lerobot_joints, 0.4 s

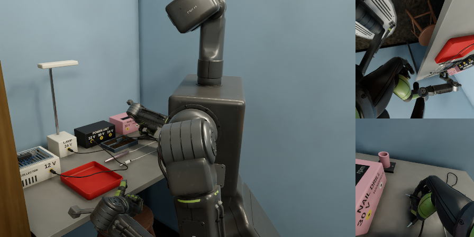R joints 17 41 9 71 -7 -97 121, 385 -674 11, 27 -28 -92, -74 -67 -1, 0, tips 19 34 107, 19 54 109, 6 44 63, -10 42 56, -22 41 51. L joints -16 13 -17 130 65 -79 128, 260 -32 98, 11 -97 19, 12 21 97, 14, tips 17 -27 106, 17 -67 107, 7 -44 74, -10 -41 66, -22 -39 59. Torso joints 426. Base. Camera -28 733 624, 16 -93 -33, -98 -18 2
{"right_j1.pos": 17.4, "right_j2.pos": 41.0, "right_j3.pos": 9.1, "right_j4.pos": 70.8, "right_j5.pos": -7.3, "right_j6.pos": -96.5, "right_j7.pos": 121.0, "right_grip.pos": 0, "right_thumb_x.pos": 18.8, "right_thumb_y.pos": 33.7, "right_thumb_z.pos": 106.8, "right_index_x.pos": 19.3, "right_index_y.pos": 53.8, "right_index_z.pos": 108.6, "right_middle_x.pos": 6.4, "right_middle_y.pos": 44.4, "right_middle_z.pos": 62.9, "right_ring_x.pos": -9.6, "right_ring_y.pos": 42.0, "right_ring_z.pos": 56.1, "right_little_x.pos": -21.6, "right_little_y.pos": 40.9, "right_little_z.pos": 51.1, "left_j1.pos": -15.6, "left_j2.pos": 12.8, "left_j3.pos": -16.6, "left_j4.pos": 129.6, "left_j5.pos": 65.3, "left_j6.pos": -79.2, "left_j7.pos": 128.0, "left_grip.pos": 15, "left_thumb_x.pos": 17.0, "left_thumb_y.pos": -26.6, "left_thumb_z.pos": 106.2, "left_index_x.pos": 17.4, "left_index_y.pos": -67.4, "left_index_z.pos": 107.5, "left_middle_x.pos": 6.7, "left_middle_y.pos": -44.0, "left_middle_z.pos": 73.6, "left_ring_x.pos": -9.7, "left_ring_y.pos": -40.6, "left_ring_z.pos": 65.8, "left_little_x.pos": -21.7, "left_little_y.pos": -39.2, "left_little_z.pos": 59.0, "t1.pos": 426.3, "forward.pos": 0.0, "left.pos": 0.0, "turn_left.pos": 0.0}

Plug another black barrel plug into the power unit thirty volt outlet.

{"right_j1.pos": 17.9, "right_j2.pos": 41.8, "right_j3.pos": 9.7, "right_j4.pos": 72.7, "right_j5.pos": -7.0, "right_j6.pos": -98.8, "right_j7.pos": 119.6, "right_grip.pos": 0, "right_thumb_x.pos": 18.1, "right_thumb_y.pos": 40.8, "right_thumb_z.pos": 101.6, "right_index_x.pos": 20.8, "right_index_y.pos": 42.6, "right_index_z.pos": 101.4, "right_middle_x.pos": 6.5, "right_middle_y.pos": 44.6, "right_middle_z.pos": 62.7, "right_ring_x.pos": -10.6, "right_ring_y.pos": 42.6, "right_ring_z.pos": 55.5, "right_little_x.pos": -21.4, "right_little_y.pos": 41.4, "right_little_z.pos": 50.8, "left_j1.pos": -15.6, "left_j2.pos": 12.8, "left_j3.pos": -16.7, "left_j4.pos": 129.5, "left_j5.pos": 65.2, "left_j6.pos": -79.2, "left_j7.pos": 128.0, "left_grip.pos": 15, "left_thumb_x.pos": 17.3, "left_thumb_y.pos": -26.0, "left_thumb_z.pos": 106.3, "left_index_x.pos": 17.4, "left_index_y.pos": -67.5, "left_index_z.pos": 107.4, "left_middle_x.pos": 6.7, "left_middle_y.pos": -44.0, "left_middle_z.pos": 73.3, "left_ring_x.pos": -9.8, "left_ring_y.pos": -40.8, "left_ring_z.pos": 65.3, "left_little_x.pos": -21.4, "left_little_y.pos": -39.3, "left_little_z.pos": 58.6, "t1.pos": 426.3, "forward.pos": -0.1, "left.pos": 0.0, "turn_left.pos": 0.0}
